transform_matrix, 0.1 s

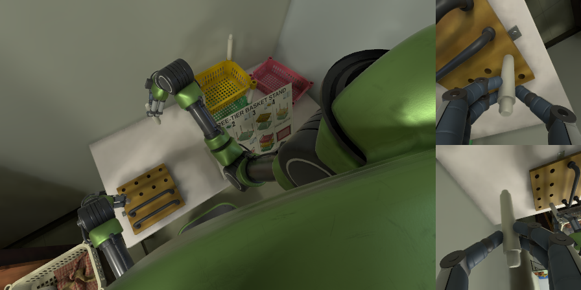R 565 -43 311, 12 50 -85, -97 26 2, 12, tips 0 -14 143, 12 15 146, -12 16 146. L 400 241 115, 24 -20 -95, 63 77 0, 15, tips 0 17 145, 12 -17 146, -12 -15 147. Base. Camera 84 -31 905, 35 -22 -91, -52 -85 0
right matrix: -0.227 -0.966 0.121 0.565 -0.824 0.257 0.505 -0.043 -0.519 0.015 -0.855 0.311; gripper: 0.012; thumb: 0.000 -0.014 0.143; index: 0.012 0.015 0.146; middle: -0.012 0.016 0.146
left matrix: -0.738 0.632 0.237 0.400 0.600 0.775 -0.199 0.241 -0.310 -0.005 -0.951 0.115; gripper: 0.015; thumb: 0.000 0.017 0.145; index: 0.012 -0.017 0.146; middle: -0.012 -0.015 0.147
base: 0.000 0.000 0.000

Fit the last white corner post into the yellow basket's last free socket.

right matrix: -0.308 -0.928 0.210 0.575 -0.797 0.372 0.475 -0.105 -0.519 -0.021 -0.854 0.331; gripper: 0.000; thumb: 0.000 0.012 0.129; index: 0.012 -0.010 0.134; middle: -0.012 -0.010 0.134
left matrix: -0.738 0.632 0.237 0.399 0.600 0.775 -0.199 0.241 -0.309 -0.005 -0.951 0.107; gripper: 0.001; thumb: 0.000 0.011 0.143; index: 0.012 -0.013 0.145; middle: -0.012 -0.010 0.145
